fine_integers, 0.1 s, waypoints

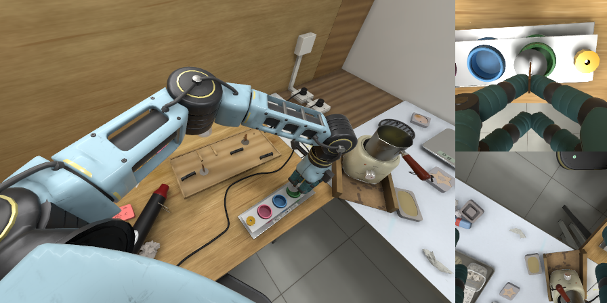R 271 -412 470, 0 0 -100, 0 100 0, 112, tips 19 -66 131, 19 66 131, -19 66 131, -19 -66 131. L 469 -53 110, -2 1 -100, 82 -57 -2, 0, tips 18 5 131, 19 -8 131, -19 -5 131, -19 6 130. Base. Head 26 51. Camera 121 30 625, 56 27 -78, 44 -90 0
27123,-41232,46975,-21,-31395,-8,11170,1858,-6585,13116,1857,6570,13121,-1857,6570,13121,-1857,-6569,13121,46907,-5341,10972,-27656,-14530,153,0,1829,491,13080,1857,-772,13095,-1857,-523,13079,-1857,610,13036,0,0,0,4502,8986

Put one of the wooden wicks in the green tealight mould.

27111,-41136,47006,-19,-31406,-8,11170,1858,-6583,13116,1857,6567,13123,-1857,6567,13123,-1857,-6567,13123,47231,-6123,9706,-27250,-15437,34,79,1828,-285,12697,1857,464,12499,-1857,648,12500,-1857,-508,12476,-50,30,-1,4396,8939
